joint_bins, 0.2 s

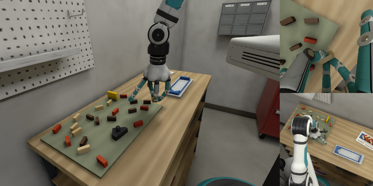R joints -64 38 117 -4 24 -132, 269 418 907, 4 2 -100, -95 -32 -4, 10, tips 0 -13 147, 101 -33 139, 7 11 147, -7 11 147, -101 -33 139. Torso joints 785. Base. Camera -266 585 1207, 88 -16 -45, -20 -98 -3

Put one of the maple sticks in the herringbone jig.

153 125 135 132 126 113 0 128 128 128 128 128 128 128 128 128 128 127 128 128 128 128 128 128 128 128
